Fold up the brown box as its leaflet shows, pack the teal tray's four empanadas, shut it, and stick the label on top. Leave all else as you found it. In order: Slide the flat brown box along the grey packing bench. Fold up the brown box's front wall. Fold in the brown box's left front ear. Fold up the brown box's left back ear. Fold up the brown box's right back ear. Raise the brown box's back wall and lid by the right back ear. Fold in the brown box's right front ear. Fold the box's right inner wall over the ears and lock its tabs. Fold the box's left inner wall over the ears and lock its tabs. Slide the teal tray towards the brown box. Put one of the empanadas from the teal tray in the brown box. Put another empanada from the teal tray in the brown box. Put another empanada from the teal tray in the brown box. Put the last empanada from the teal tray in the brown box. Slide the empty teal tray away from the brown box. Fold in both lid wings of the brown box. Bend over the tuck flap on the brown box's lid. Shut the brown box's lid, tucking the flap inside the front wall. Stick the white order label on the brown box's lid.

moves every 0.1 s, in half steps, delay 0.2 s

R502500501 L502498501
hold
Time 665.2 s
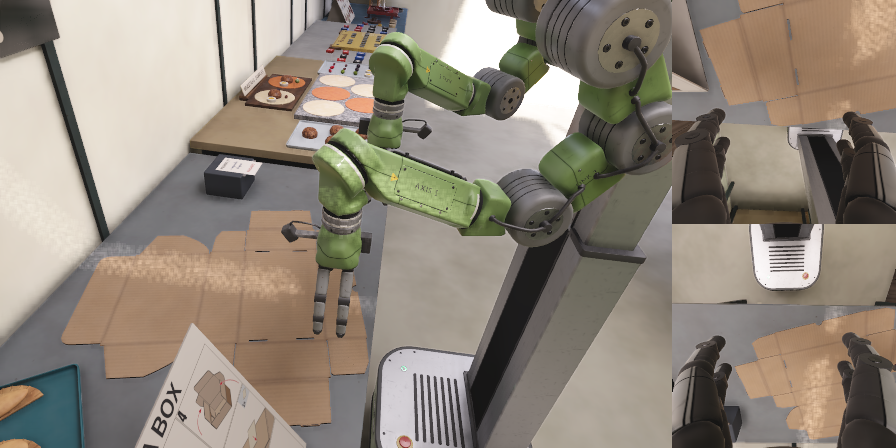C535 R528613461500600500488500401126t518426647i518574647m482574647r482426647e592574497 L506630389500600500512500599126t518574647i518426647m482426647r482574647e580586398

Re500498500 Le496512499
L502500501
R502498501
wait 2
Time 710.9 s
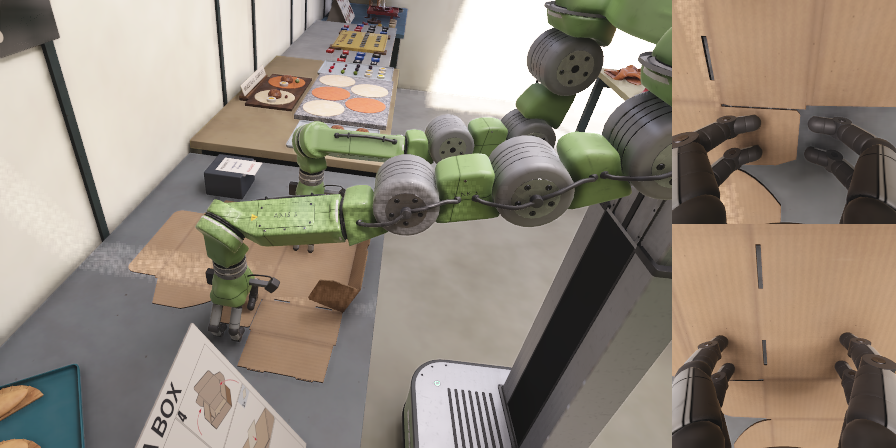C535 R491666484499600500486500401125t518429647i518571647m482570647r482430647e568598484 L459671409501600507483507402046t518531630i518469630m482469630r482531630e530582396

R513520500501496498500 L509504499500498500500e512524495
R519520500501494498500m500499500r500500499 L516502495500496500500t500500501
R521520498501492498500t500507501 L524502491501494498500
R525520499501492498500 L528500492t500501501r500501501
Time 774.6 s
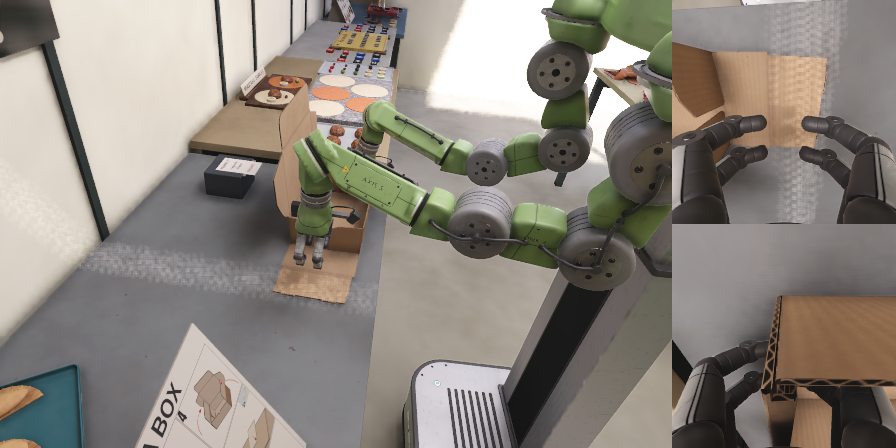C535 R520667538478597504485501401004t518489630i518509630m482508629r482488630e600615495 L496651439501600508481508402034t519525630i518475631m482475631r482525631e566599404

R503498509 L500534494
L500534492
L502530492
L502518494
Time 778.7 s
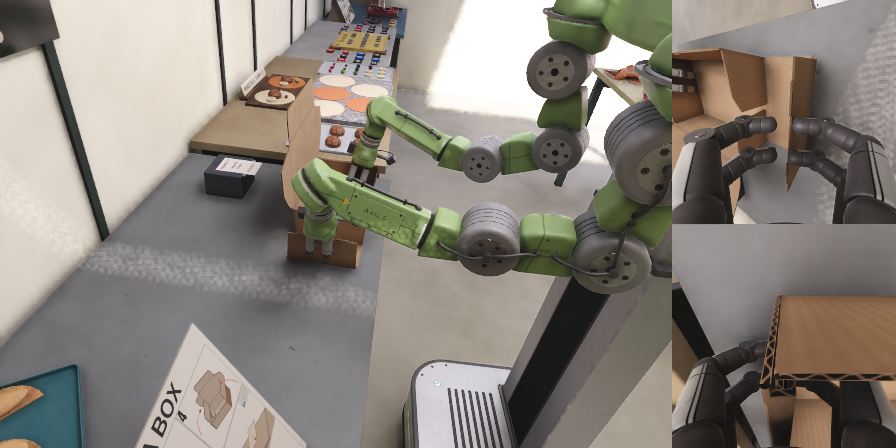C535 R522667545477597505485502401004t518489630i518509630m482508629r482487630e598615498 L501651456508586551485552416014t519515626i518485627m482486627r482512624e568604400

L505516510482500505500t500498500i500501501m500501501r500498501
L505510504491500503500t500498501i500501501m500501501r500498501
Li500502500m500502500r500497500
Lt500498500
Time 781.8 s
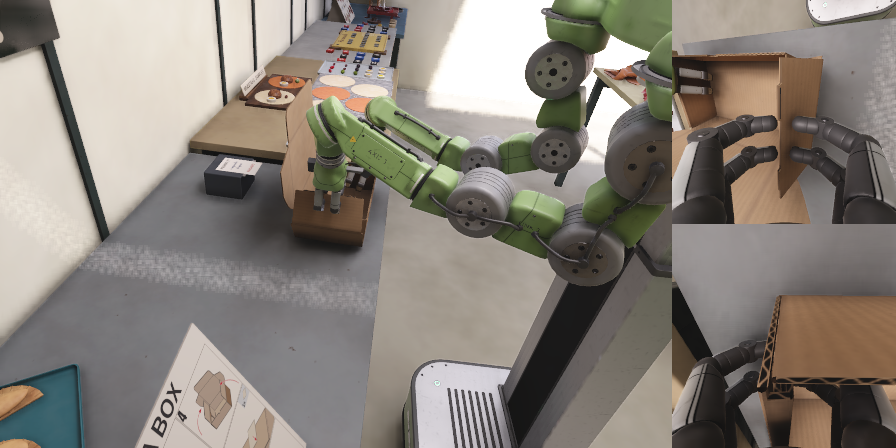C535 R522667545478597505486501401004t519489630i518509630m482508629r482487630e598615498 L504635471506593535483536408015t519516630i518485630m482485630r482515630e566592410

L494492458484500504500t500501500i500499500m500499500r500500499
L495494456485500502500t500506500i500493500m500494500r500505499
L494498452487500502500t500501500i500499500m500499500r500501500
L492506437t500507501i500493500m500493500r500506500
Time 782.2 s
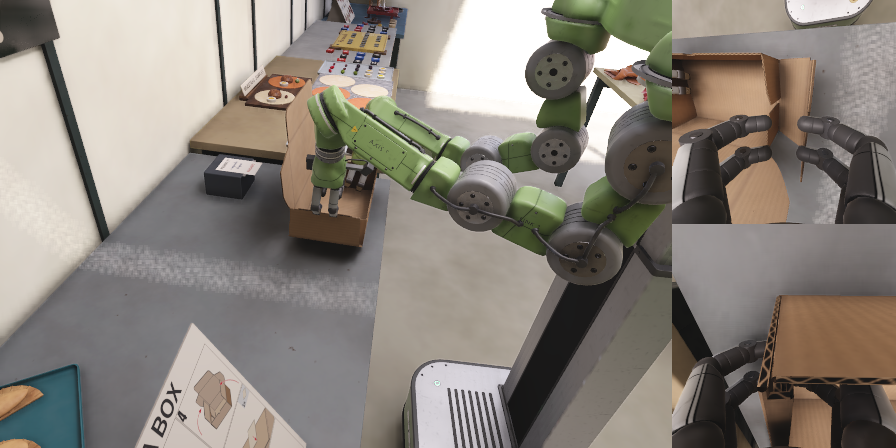C535 R522667545478597505486501401004t519489630i518509630m482508629r482487630e598615498 L502633463503597524483524404026t519521630i518479631m482479630r482522631e566589410

L489514421500500500500t500501500i500499500m500498500r500501500
L487520419507500498500t500507500i500493500m500493500r500506500
L489528428509500499500r500505500
L494546452518500497500t500505500i500495500m500495500r500505500
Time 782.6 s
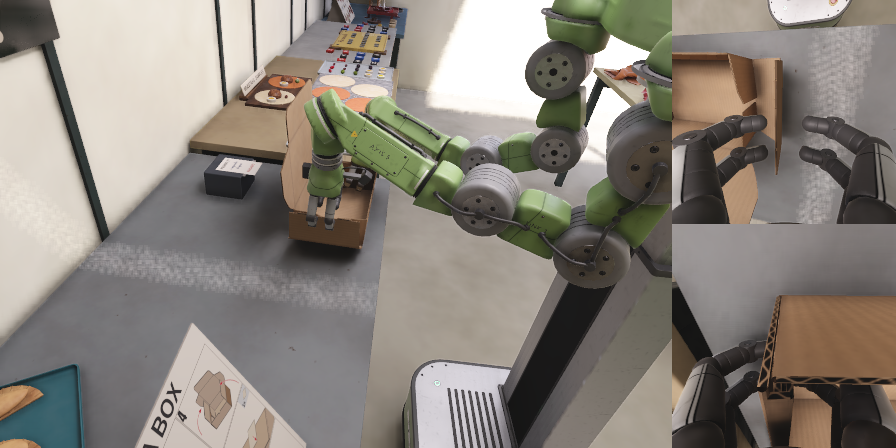C535 R522667545478597505486501401004t519489630i518509630m482508629r482487630e598615498 L500634451502598518483519403035t519526631i518475631m482474630r482525631e566590406

L498562479528500496500
L501568496531500495500
L503560505528500496500
L503536505518500497500
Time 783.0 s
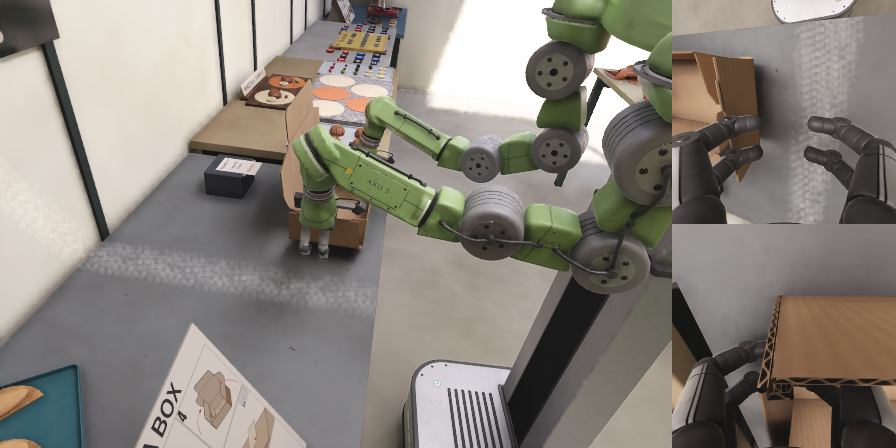C535 R522667545478597505486501401004t519489630i518509630m482508629r482487630e598615498 L499643441505595531483531407045t519531631i518470631m482469631r482530631e568596399

L502512501
hold
hold
hold
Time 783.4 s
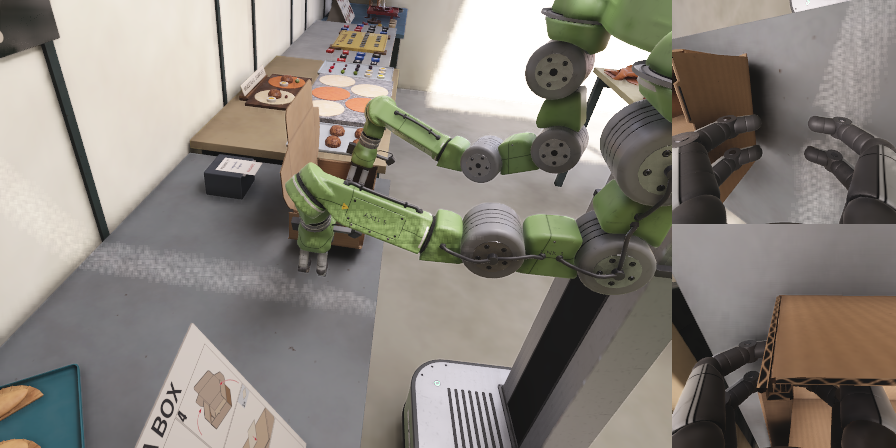C535 R522667545478597505486502401004t519489630i518509630m482508629r482487630e598615498 L499651442507590543484544412046t519531631i518469631m482469631r482531631e569601396

hold
L505524516513500498500
L508544536524500497500
L512532556526500496500
L514498571522500496500
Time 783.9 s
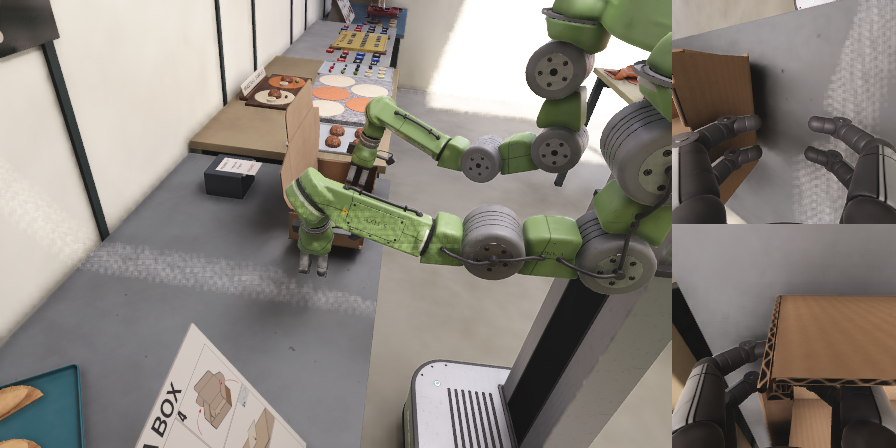C535 R522667545478597505486501401004t519489630i518509630m482508629r482487630e598615498 L499654445508587548484549414046t519531631i518469631m482469631r482531631e569602396

L517480581515500498500
L518476583511500499500
L518482585
L518494585500500500500t500499500i500501500m500502500r500498500
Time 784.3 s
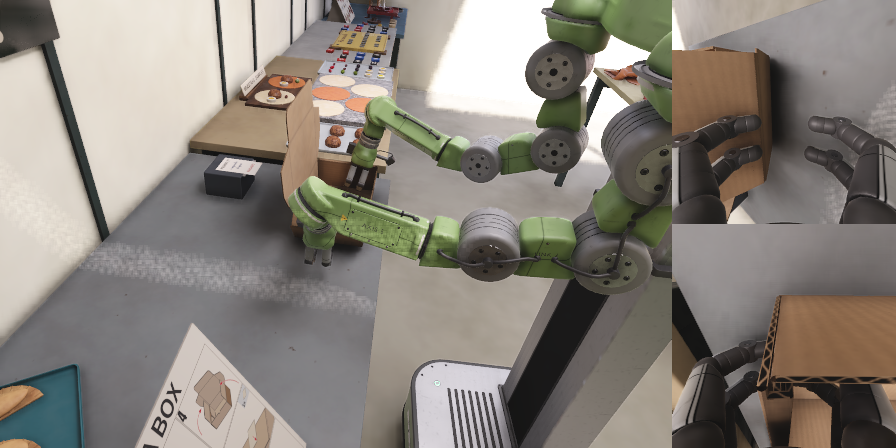C535 R522667545478597505486502401004t519489630i518509630m482508629r482487630e598615498 L502654460510580559485560421046t519531631i518470631m482469631r482531631e569605398

L516504578494500500500i500503499m500503499r500497499
L513510567487500502500t500496499i500509497m500509497r500491497
L511524545478498504500t500498500i500502501m500501501r500495498
L511540524469498507500t500495499i500500505m500500505r500493499
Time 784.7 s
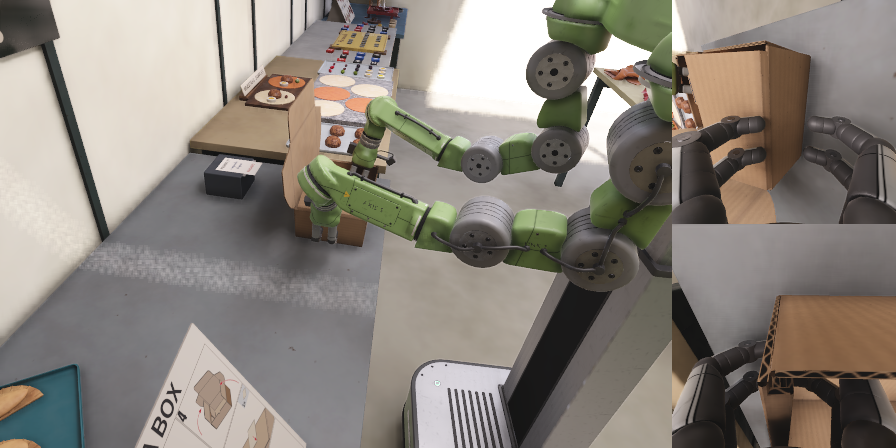C535 R522667546478597505485502401004t519488631i518508630m482507629r482487630e598615498 L504652476510581558485559421038t519530631i518476626m482476626r482529630e568604405

Rt500516488m500485490r500517491 L514550509465498510500t500495499i500498508m500497507r500495500
L518558503464500514500t500494498i500498508m500498507r500494499
L521568498466498517500t500495499i500498509m500498508r500494499
L527576494466498517500m500497508r500495498
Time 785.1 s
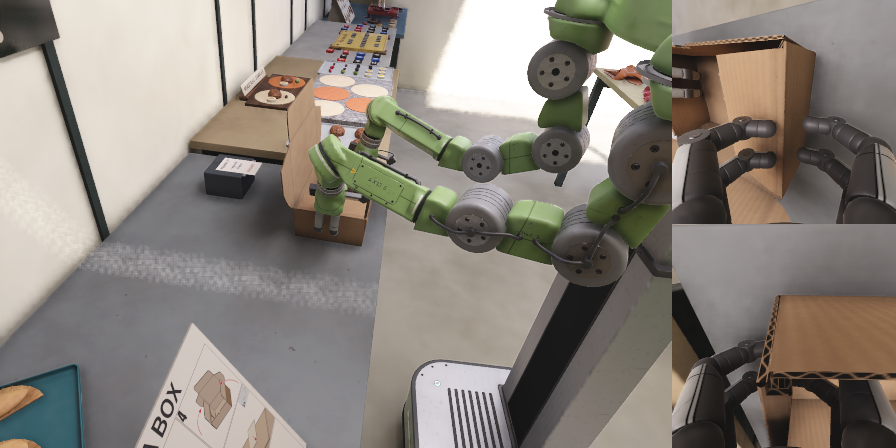C535 R522667546477597505485502401004t519488631i518508630m482507629r482486630e598615498 L505653480505589546483546413024t519525630i518485619m482485621r482522629e567601411

R498500499500500500500 L499500498503500497500t500498500r500496499
L498500499500500500500m500493510r500499500
L494506500t500501501i500492511m500491509r500503502
Lt500502502i500491508m500492505r500507503
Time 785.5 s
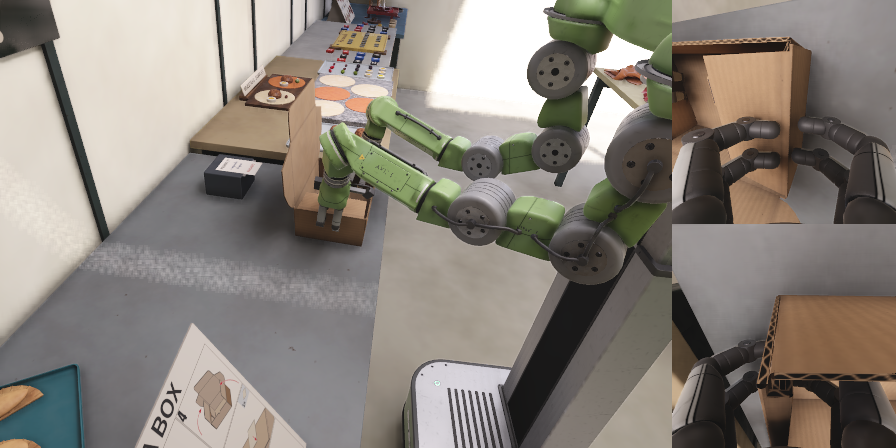C535 R522668546477597505485501401004t519488630i518508630m482507629r482486630e598615498 L505653481498594534481533408016t519521629i518489618m482489620r482516627e568600414

Li500490509
Li500488510m500494503
Li500487511r500502501
Li500487512m500499500
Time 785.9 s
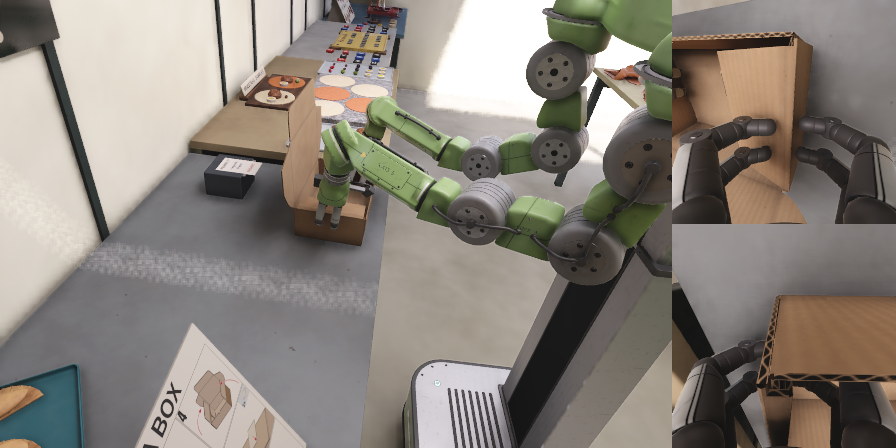C535 R522668546477597505485501401004t519488630i518508630m482507629r482486630e598615498 L504652481495594534481532407022t519522631i518484623m482479630r482521630e569600414

Li500488511
Li500491509
Li500495506m500501500
Li500500504
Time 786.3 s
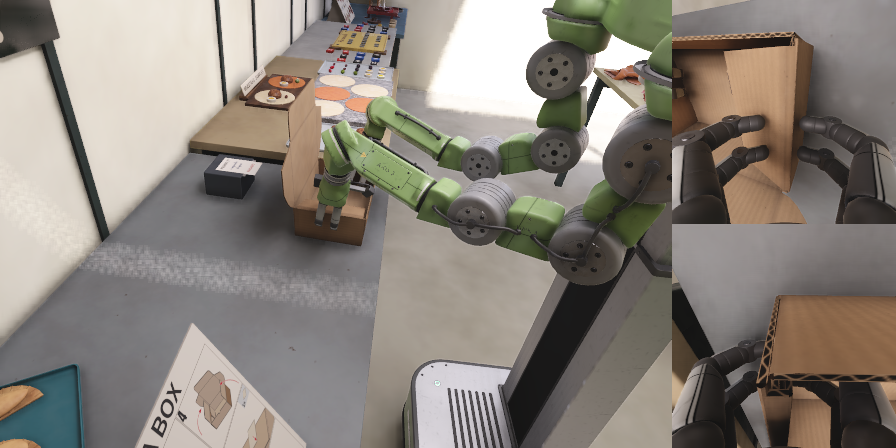C535 R522668546477597505485501401004t519488631i518508630m482507629r482486630e598615498 L504652482495594534481532407035t519522631i518472632m482477631r482523630e569600414

L502510492i500503502
Li500506500
Li500507499
Li500509498
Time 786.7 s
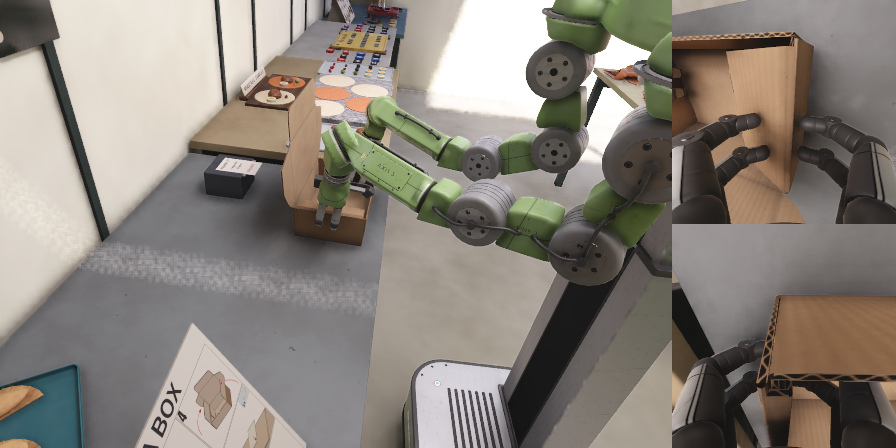C535 R522668546477597505485501401004t519488631i518508630m482507629r482486630e598615498 L504652482495594534481533407038t519522631i518468635m482477631r482523631e569600414

Li500508497
Lt500502500i500493501m500503500r500497500
Lt500497499i500498500m500506498r500494498
Li500498500
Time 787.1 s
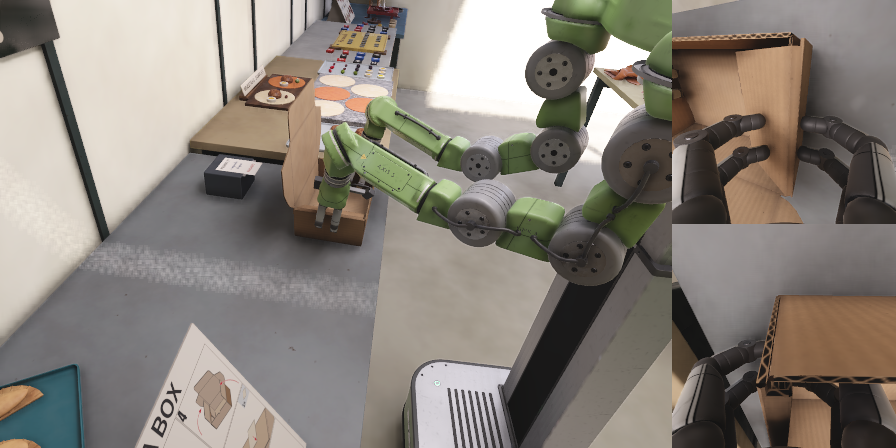C535 R522668546477597505485501401004t519488631i518508630m482507629r482487630e598615498 L504653481495594533481532407034t519523631i518473634m482477631r482523631e569600414

Lt500495499i500504496m500507498r500493498
hold
Lt500497499i500502497m500506498
hold
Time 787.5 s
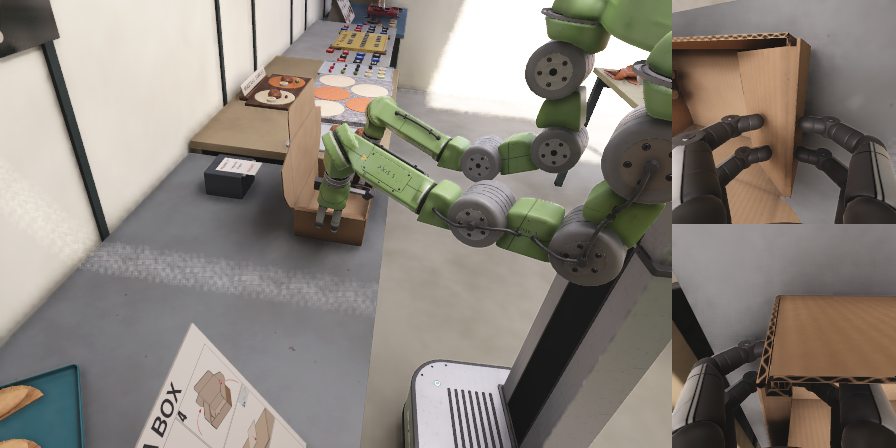C535 R522668546477597505485501401004t519488630i518508630m482507629r482487630e598615498 L504654481495594533481531407032t519521630i518473632m482480630r482520630e570601414

hold
L502508501500502494500m500504499r500497499
L504516501499502489500t500499500m500501500r500499500
L504526499497502491500t500501500m500499500r500501500
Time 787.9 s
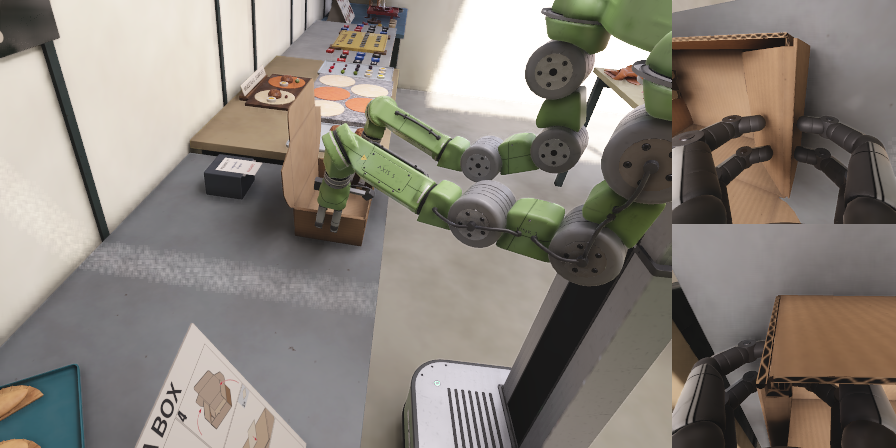C535 R522667546477597505485501401004t519488630i518508630m482507629r482487630e598615498 L504654481495594533481531407030t519520630i518474630m482481630r482519630e570601414

L509534499494500498500m500499500
L511534497490500505500i500501500
L514532494486498510500t500501501i500503500m500500501r500501501
L514528494487498515500i500505500
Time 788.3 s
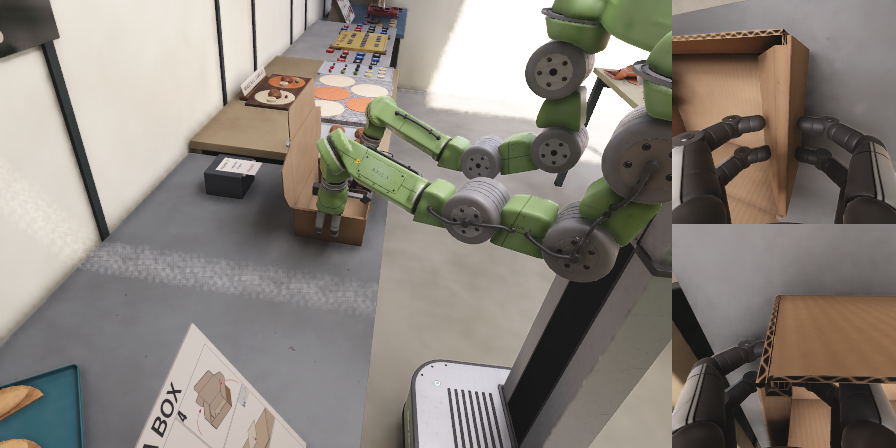C535 R522668546477597505485501401004t519488630i518508630m482507629r482487630e598615498 L505658481499595531481530407030t519520630i518474630m482479630r482519630e567600416

L515526492486498517500
L513520491485498516500i500501500m500501499
L509516490483496516500t500496498i500506497m500508496r500493497
L509514492485496514500t500491496i500513494m500515493r500486493
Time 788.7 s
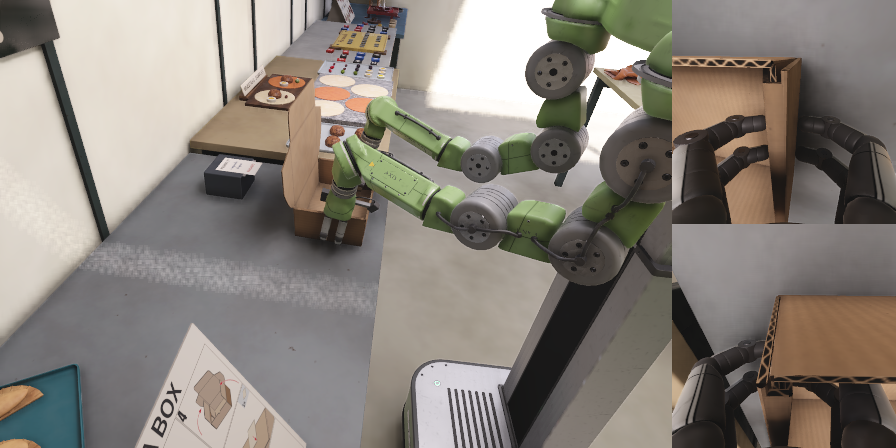C535 R522668546477597505485501401004t519488630i518508630m482507629r482487630e598615498 L508665480489597521480518404028t519521631i518477630m482478631r482520631e572604416

L507514492486496512500t500486492i500521489m500522488r500479488
Lt500487493i500521489m500522488r500480488
L505510491495500503500t500489494i500519491m500520489
R502498501501500498500 Li500512496m500514493
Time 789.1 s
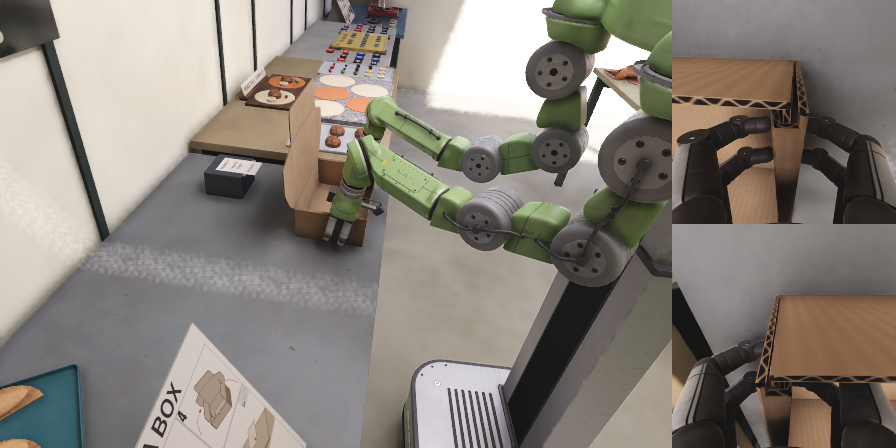C535 R522668546477597505485501401004t519489630i518509630m482508629r482487630e598615498 L508666479479597511481507402017t519515628i518483626m482484628r482515628e576605417

Lt500490497i500511497m500515494r500482490
hold
Li500512496
Lt500491495m500516492r500482488
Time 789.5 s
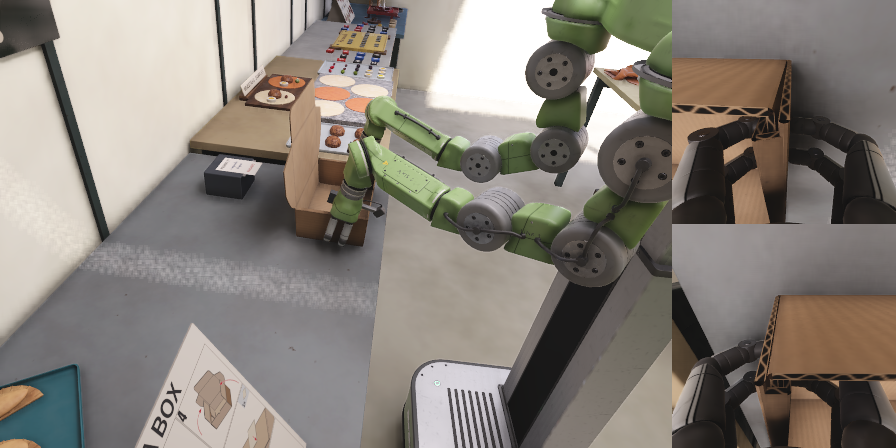C535 R522667546478597505485502401004t519489630i518508630m482508629r482487630e598615498 L508667478479597509481505402006t519511627i518489625m482489626r482511627e576606418

Lm500516491
Rt499516487i501482486m501484491r501516492 Lr500482487
R501498498
hold
hold
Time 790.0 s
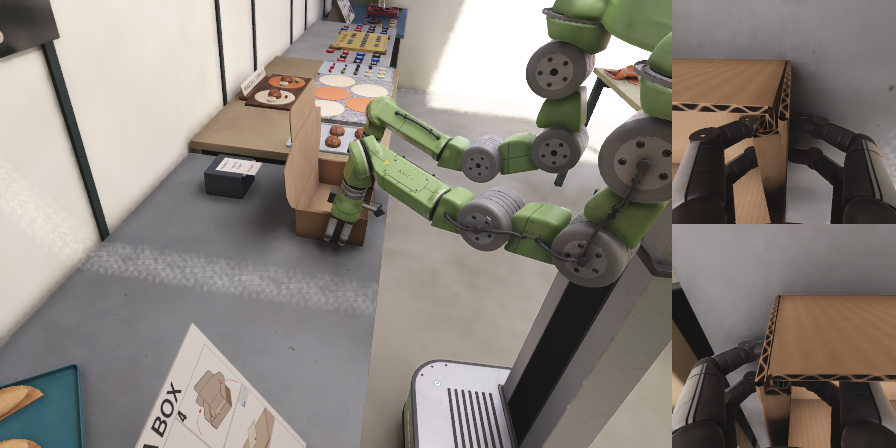C535 R522667546478597505485501401004t518488630i518509630m482508629r482487630e598615498 L508667478479597509481505402005t519510627i518489626m482489627r482511628e576605418

R501496498t501513491i501486490m501487493r501512494 L507508498498500499500t500490494i500513494m500517490r500480486
R501494498t501504497i500495497m500495498r500504498 L509508499496498501500t500490493i500514493m500518489r500479484
Rt500499500i500501500m500500501r500499500 L511508497496496501500
R501490498t500498500m500501500 L512508495
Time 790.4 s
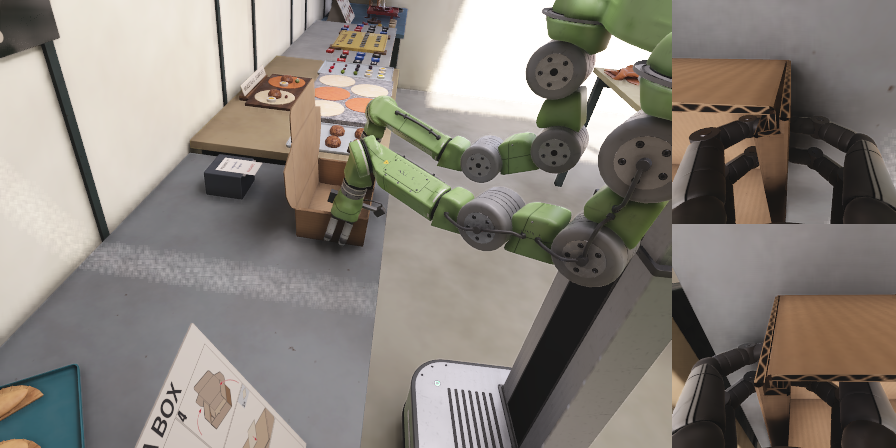C535 R522667546477597505485502401004t517488631i518508630m482508630r482487631e598615498 L508667478479597508481504402005t519510627i518489626m482489627r482511628e576605418

R499466498t500498500i500502500m500502500r500498500 L509506497498498499500
R497436497500502500500t500498500i500502500m500503500r500498500
R492412498498502499500t500495501i500507500m500508500r500495500
R488404492496502499500t501498499i500505500m500505500r500499499
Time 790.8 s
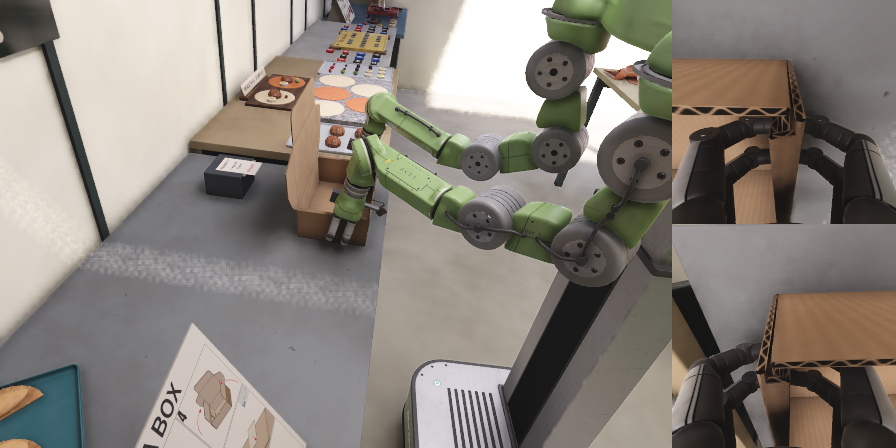C535 R521663546478597505485502401009t517485631i518510631m482510630r482485631e598614498 L510667478478597506484502401005t519510628i518489626m482489627r482511628e577605418

R478416477489500496500t501497499i500505500m500505500r500498499
R469438457479498494500t501502499i500500499m500499500r500503500
R459460442471496493500t500504500i500499500m500499500r500503500 L503506497
R453472433468496494500t500505500i500497500m500498500r500502500
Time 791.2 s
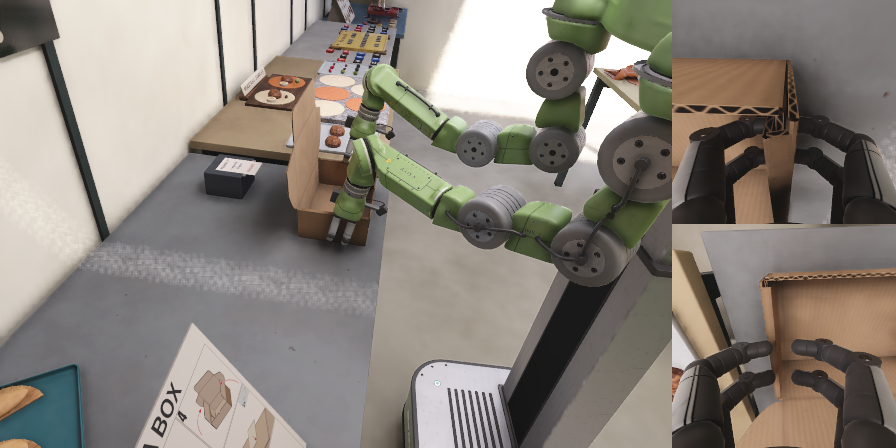C535 R518646543479598500484497401018t518482631i518516631m482516630r482482630e594606501 L510667478478597506483502401006t519510628i518489626m482489627r482511628e577605418

R453480429468496494500t500501500i500499500
R454484423468494494500t501504498i500494497m500494497r500506497
R461490417469494499500t501501500i500498500m500498500r500502500 Lt499489493i500514494r500479483
R465496408472496504500t500501499i500497499m500498499r500503499
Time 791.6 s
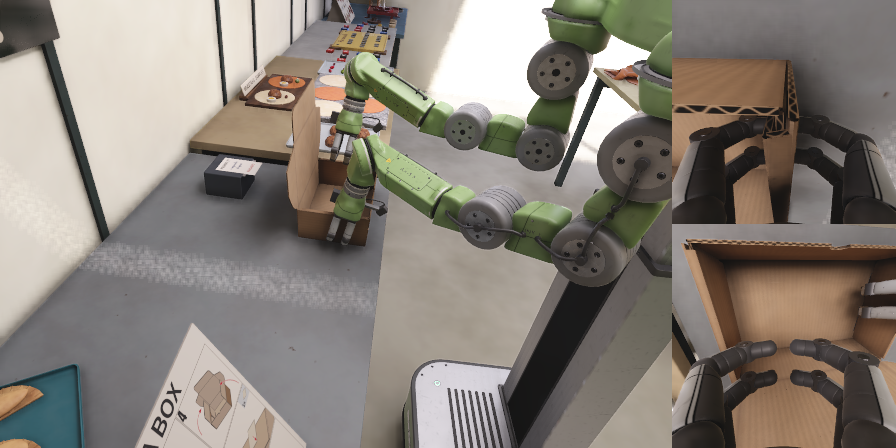C535 R510641531483597481486479403012t518486631i518514630m482514630r482485631e585597504 L510667478478597506483502401006t519510628i518489626m482489627r482511628e577605418

R472502401473498506500t500506497i500491496m500491496r500509496
R474504400472498508500t500504501i500497501m500497502r500504501
R472506399472496508500i500497502m500497502r500503502
R472508399474496509500t500502502i500499503m500498503r500502503
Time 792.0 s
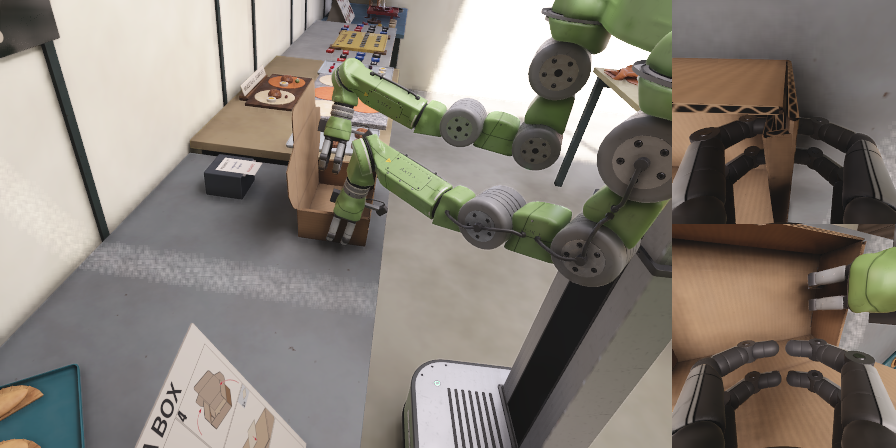C535 R501640509483590459490457410002t518490628i518507628m482508628r482491628e581594502 L510667478478597506484502401005t518510628i518489626m482489627r482511628e577605418

R475512403477498508500t500504501i500497501m500497501r500504501
R478518408481498507500t500505500m500497500
R485526426t500504497i500493496m500493496r500507496 Lr500478482
R492530445495500503500t500502498i500495497m500495497r500505497
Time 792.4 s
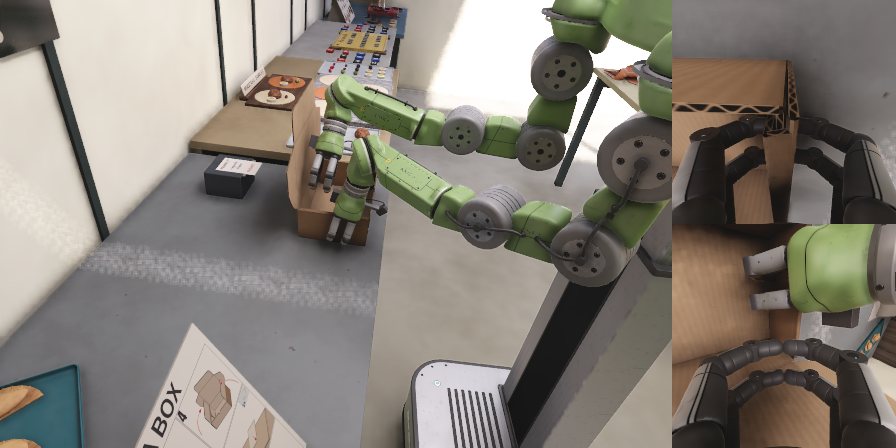C535 R496642489480580444494442419000t519493631i518506631m482506631r482493631e581597498 L510667478478597506484502401005t518510628i518489626m482489627r482511628e577605418

R497520468t500502498
R500506487i500495498
Rm500495498
Ri500496498m500496498r500504498
